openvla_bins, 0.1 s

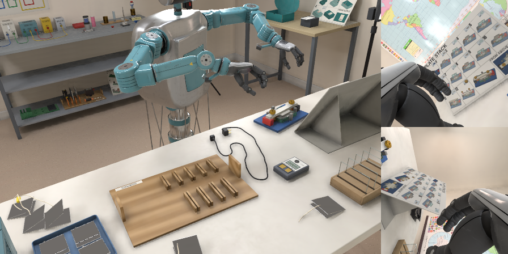R 249 -143 1248, 62 78 -6, 76 -58 28, 35, tips 16 21 125, 24 72 125, 6 72 125. L 506 -303 1652, 40 90 16, -53 9 84, 50, tips 15 -14 125, 24 -79 126, 6 -79 125. Base. Camera 785, -6 -86 -50

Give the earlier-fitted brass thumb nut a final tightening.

done
